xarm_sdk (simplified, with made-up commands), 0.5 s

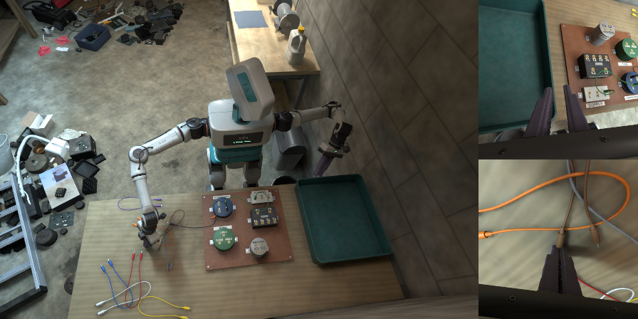R 532 -548 17, 19 -29 -94, 84 55 0, 2. L 354 365 272, 44 -36 -82, -1 -92 40, 20. Base. Camera 892 -193 1411, -50 12 -86, 15 99 6
right.set_servo_cartesian([531.7, -548.0, 17.4, -179.9, 20.1, 123.3])
right.set_gripper_position(14)
left.set_servo_cartesian([354.2, 364.7, 272.1, 153.9, -24.3, 10.6])
left.set_gripper_position(134)
base.move(0.0, 0.0, 0.0)

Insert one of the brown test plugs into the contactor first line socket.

right.set_servo_cartesian([531.8, -547.6, 17.5, -179.9, 20.1, 123.4])
right.set_gripper_position(123)
left.set_servo_cartesian([354.1, 364.6, 272.2, 153.9, -24.3, 10.6])
